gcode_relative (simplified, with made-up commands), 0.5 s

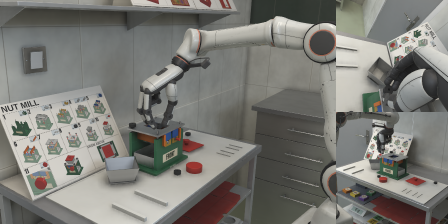R 606 180 192, 0 0 -100, 42 91 0, 17, tips 21 45 177, 34 84 178, 9 82 178, -15 61 80, -31 59 73. Base. Camera -190 907 530, 69 -67 -27, -69 -72 2

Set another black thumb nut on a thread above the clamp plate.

G91 G1 X2.8 Y-1.0 Z-3.1 A1.0 B0.6 C0.1 S1.5
